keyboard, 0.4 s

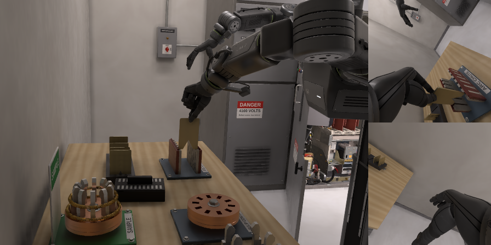R 73 90 1372, 0 100 0, -100 0 6, 81, tips 13 -10 103, 18 89 104, 3 90 105, -11 90 102, -24 88 86. L 28 200 942, -38 93 -1, 30 12 -95, 0, tips 12 -33 104, 14 -44 105, 6 -38 53, -9 -36 47, -18 -35 42. Base. Camera 1220, 1 22 97, 100 -4 0

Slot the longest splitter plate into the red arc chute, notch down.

L> f25 w1
